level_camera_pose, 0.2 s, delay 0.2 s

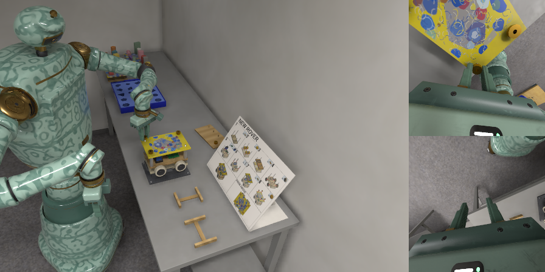R -294 786 646, 1 100 0, -14 0 99, 42. L -221 823 1087, 0 100 0, -59 0 -80, 20. Base. Camera 1008, 4 59 80, 100 -6 0
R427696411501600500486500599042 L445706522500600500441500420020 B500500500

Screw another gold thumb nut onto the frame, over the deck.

R427696412 L445708522500600500441500420009
